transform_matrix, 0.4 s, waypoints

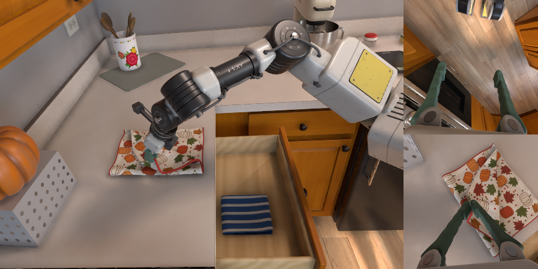R 592 -804 981, 7 -54 -84, -94 -31 12, 1. L 434 -19 902, 0 0 -100, 0 100 0, 124. Camera 895 -177 1561, -50 -61 -61, -73 68 -8
right matrix: 0.328 -0.942 0.068 0.592 -0.785 -0.312 -0.535 -0.804 0.525 0.122 -0.842 0.981; gripper: 0.001
left matrix: -1.000 -0.001 -0.004 0.434 -0.001 1.000 0.001 -0.019 0.004 0.001 -1.000 0.902; gripper: 0.124

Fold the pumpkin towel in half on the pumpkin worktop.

right matrix: 0.202 -0.974 0.103 0.515 -0.829 -0.226 -0.512 -0.821 0.522 0.018 -0.853 1.015; gripper: 0.000
left matrix: -1.000 -0.001 -0.003 0.434 -0.001 1.000 0.001 -0.019 0.003 0.001 -1.000 0.903
